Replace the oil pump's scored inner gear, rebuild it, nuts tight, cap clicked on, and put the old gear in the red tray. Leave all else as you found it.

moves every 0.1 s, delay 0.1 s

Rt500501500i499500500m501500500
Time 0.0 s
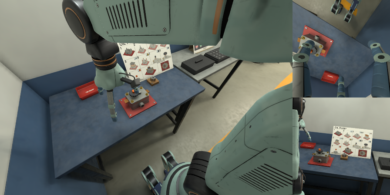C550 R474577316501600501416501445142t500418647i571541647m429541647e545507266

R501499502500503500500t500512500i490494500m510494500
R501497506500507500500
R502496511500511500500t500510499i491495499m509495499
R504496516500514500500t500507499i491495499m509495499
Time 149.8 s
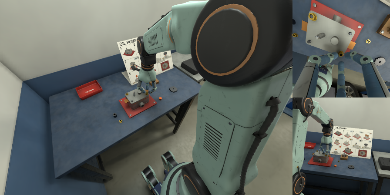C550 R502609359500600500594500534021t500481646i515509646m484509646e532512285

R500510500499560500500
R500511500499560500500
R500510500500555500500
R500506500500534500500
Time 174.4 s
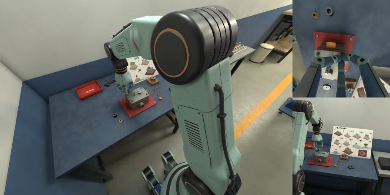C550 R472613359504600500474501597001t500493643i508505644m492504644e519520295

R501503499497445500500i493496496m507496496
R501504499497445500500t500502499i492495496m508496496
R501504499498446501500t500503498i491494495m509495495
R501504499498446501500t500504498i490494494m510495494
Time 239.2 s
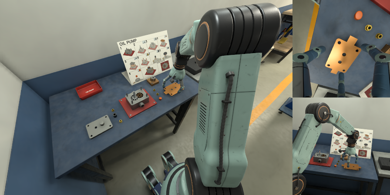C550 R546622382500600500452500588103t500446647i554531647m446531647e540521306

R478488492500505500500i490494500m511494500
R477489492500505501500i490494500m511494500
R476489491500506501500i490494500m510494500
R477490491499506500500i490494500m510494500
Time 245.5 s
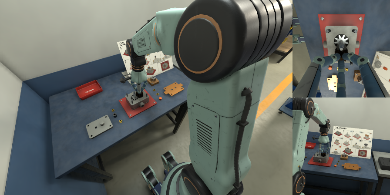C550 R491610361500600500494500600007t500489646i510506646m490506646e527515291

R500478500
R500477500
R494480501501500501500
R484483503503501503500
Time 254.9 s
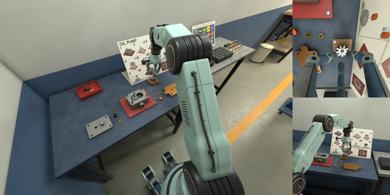C550 R515615409500600500494500600028t500478646i519511646m481511647e530539325

R499514501t500504499i495497498m505497498
R500513500t500500502i502501502m498501502
R500510500t500501500i498499500m502499500
R500506500t500498501i503502502m498501502
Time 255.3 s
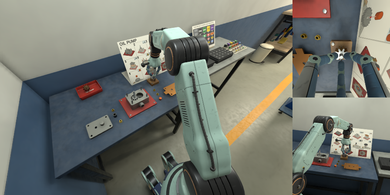C550 R514621409500600500494500600018t500482646i514508645m486508645e529540326

R500503500t500499500i501501501m498501501
R500502500t500499501i502501501
hold
Rm497502501
Rt500498501i501501501m497502501
Rm497502501
Ri501501501m497502501
Ri502501501
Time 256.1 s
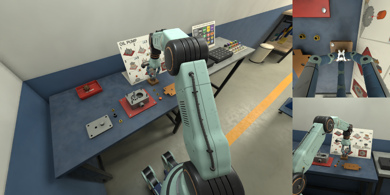C549 R514622409500600500494500600021t500482646i516509646m484509646e529541327

Rt500497502m497502502
Rt500503501i497498501m502499501
Rt500504500i496498500m503498500
Rt500506500i495497500m504497500
Rt500506500i495497500m505497500
Rt500505500i495497500
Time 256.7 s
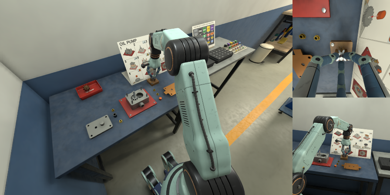C549 R514622410500600500494500600014t500486647i513507647m486508647e529541326

Rt500500499i499500500m505497500
Rt500499499i500500499m505497500
Rt500504498i496498498m503499498
Rt500509497i490495495m506497496
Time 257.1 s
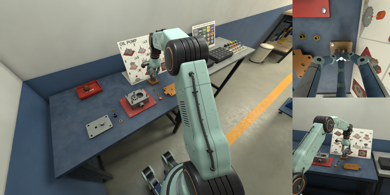C549 R514622410500600500494500600010t500486647i512506647m490505647e529541326

Rt500513495i485492492m510494493
Rt500513494i484490491m512493492
R500501500
R500499500i485490491
R500495500
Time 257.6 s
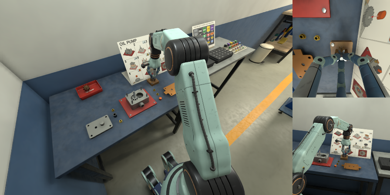C549 R514622409500600500494500600007t500489647i510507647m491505646e529541326

R500489500t500508496i490492494m508495495
R500485500
R499482499i489491494
R496479492t500510496i488490493m510495495
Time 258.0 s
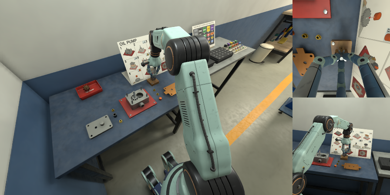C550 R514618409500600500494500600007t500489647i511507647m491505646e529540326

R491478482t500511495i486489492m511494494
R485476470t500512494i485489490m512493493
R481476461500499500500
R479477456
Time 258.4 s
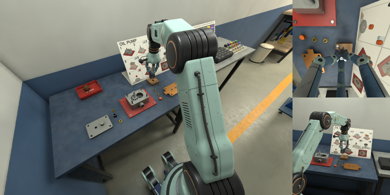C550 R510609402500600500494500600007t500489647i511507647m491505646e528532318

R478479454499499500500
R477481453499499500500
R477484454499499500500
R478489455499499500500
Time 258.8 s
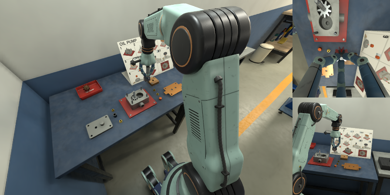C550 R501600382500600501492499600007t500489647i510507647m491505646e528520301

R480495459499499500500
R484502467499499500500
R488509477
R494513488i486488491m512494493
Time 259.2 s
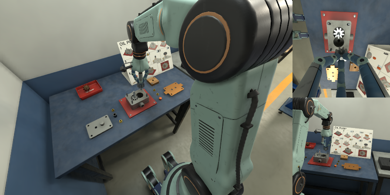C550 R493598366500600501491499600007t500489647i510507647m491505646e529514289

R498515496
R500515499
R500513500
R500511500
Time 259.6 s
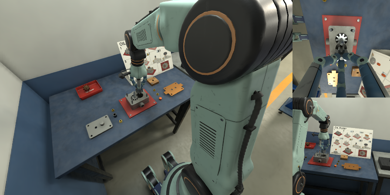C550 R491605361500600500491500600007t500489647i511506647m491505646e529514289

R500508500
hold
hold
hold
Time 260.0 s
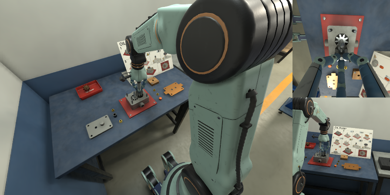C550 R491608361500600500490500600007t500489647i511506647m491505646e528515290

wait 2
R500503500
R501507501500500501500
R501508501
R500508500
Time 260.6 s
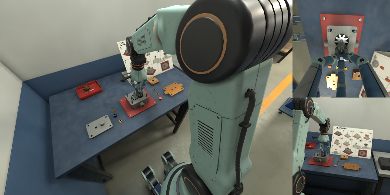C550 R491610362499600500490500600007t500489647i511506647m491505646e528515290

R500506500
R500503500t501512494i486487490m511494494
R500501500
hold
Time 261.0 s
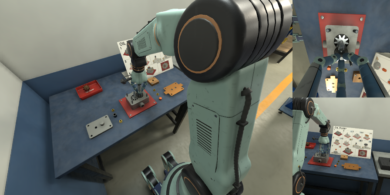C550 R491613362499600500490500600007t500489647i511506647m491505646e528515291

hold
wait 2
R500504500
R500509500
R500511500
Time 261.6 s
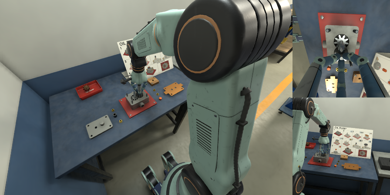C550 R491614362499600500490500600007t500489647i511506647m491505646e527516291

R500510500
R500507499
R500504500t501512494i485488490m510494494
hold
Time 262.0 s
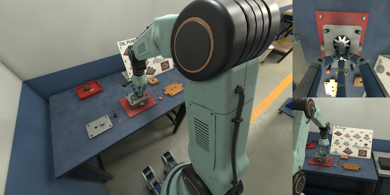C550 R491618361499600500490500600007t500489647i511506647m491505646e527516293

Rt501512494
Rt501512494
Rt501512493m509494494
Rt501512493
Rt501512494
Rt501512494
Rt501512494
Rt500496499i502501500m497502500
Ri503502500
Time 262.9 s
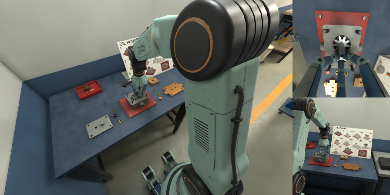C550 R491618362499600500490500600007t500489647i511506647m491505646e526516293

Rt500496499i507504503m495503501
Rt500496499i507504503m493504503
R500501500t500496500i507504503m493504503
Rt500495500i507504503m493504503
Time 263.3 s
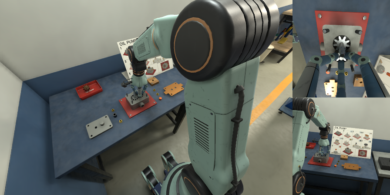C550 R491618362499600500490500600017t500484646i514508648m486508647e526516293

R500501500t500494500i508504502m493504502
Rt500493500i508503502m493504502
Rt500492501i508503502m493504502
R500503500t500492501i508504502m493504502
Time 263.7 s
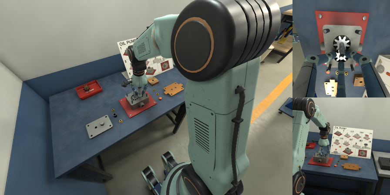C550 R491618362499600500490500600028t500476646i518510649m481510649e527516293

Rt500492501m493504502
R500502500t500492501i507505502
Rt500492500
R500502501500501500500t500493500i507505502m492503502
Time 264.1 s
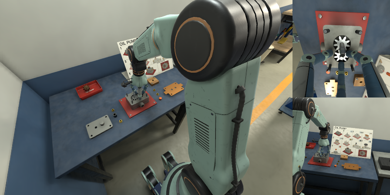C549 R491618361499600500490500600037t500466647i520511650m481511649e527516293

hold
R500501501
R500498501m491502502
R500495501
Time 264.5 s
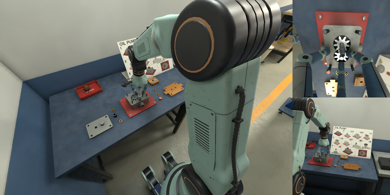C549 R491618361499600500491500600041t500460647i520511650m481511649e527516293

R500489501i508504502m493505502
R500482500i508504501m493506501
R500476500i508504501m493506501
R502472501500499500500i508505501m493505501
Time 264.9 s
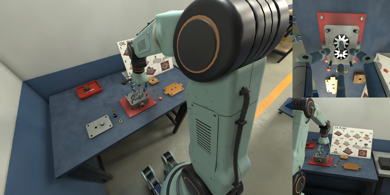C550 R491613362499600500491500600057t500459647i530517652m471516651e527515291

R511477504500497500500i507505501m493505501
R522484508500494500500i508505500m492505500
R535493514500492499500i508505500m492504500
R545500517500491499500i508504500m492504500
